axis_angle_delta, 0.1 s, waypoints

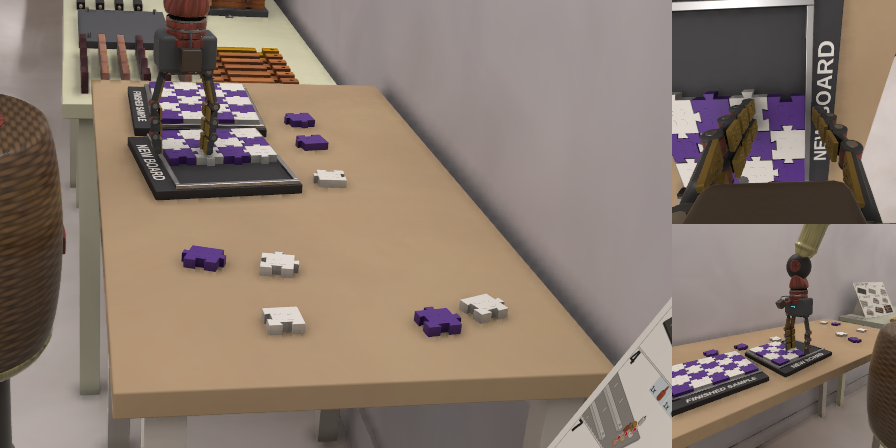R 410 178 52, 0 -1 -100, -100 -3 0, 67. Base. Camera 59 -1533 659, 32 86 -39, 95 -31 9

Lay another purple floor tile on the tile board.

position: 0.1 0.0 0.1; rotation: 0.17 -0.26 0.95 0.6
base: 0.0 -0.1 0.0
